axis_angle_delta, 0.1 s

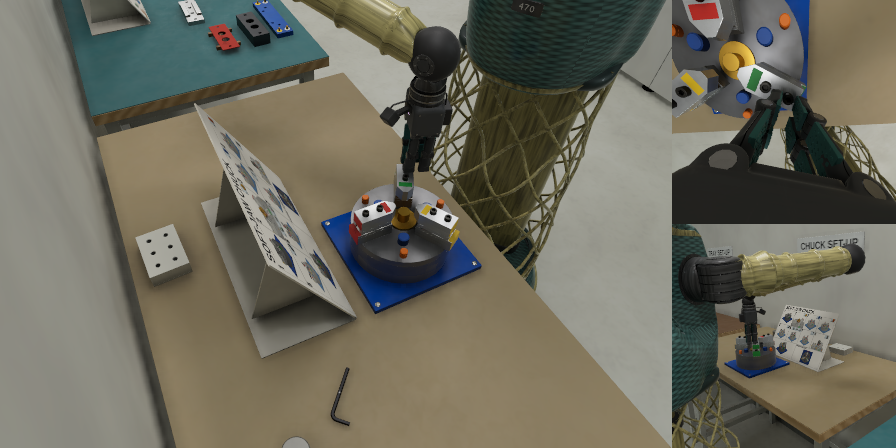R 503 -50 168, 1 0 -100, -75 -66 -1, 17. Base. Camera 1197 246 832, -53 -37 -76, -58 81 1

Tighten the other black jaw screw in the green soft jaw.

position: -0.5 -0.6 0.1; rotation: -0.01 -0.01 1.00 22.9; gripper: 2.6
base: 0.0 0.0 0.0
